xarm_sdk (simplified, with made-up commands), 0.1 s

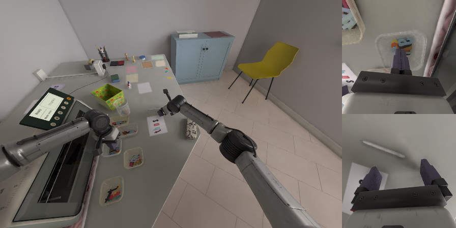R 768 -96 23, 58 29 -76, 47 -88 3, 94. L 565 208 36, -15 -4 -99, 25 97 -8, 0. Base. Camera 238 -17 564, 66 -14 -74, -21 -98 0
right.set_servo_cartesian([768.4, -95.8, 23.3, 177.9, -40.2, 29.7])
right.set_gripper_position(850)
left.set_servo_cartesian([564.7, 208.3, 35.5, -175.6, -7.9, 165.1])
left.set_gripper_position(0)
base.move(0.0, 0.0, 0.0)

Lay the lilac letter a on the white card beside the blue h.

right.set_servo_cartesian([768.3, -95.8, 23.1, 177.7, -40.1, 29.8])
left.set_servo_cartesian([565.4, 211.4, 36.5, -174.6, -7.8, 163.9])
left.set_gripper_position(5)
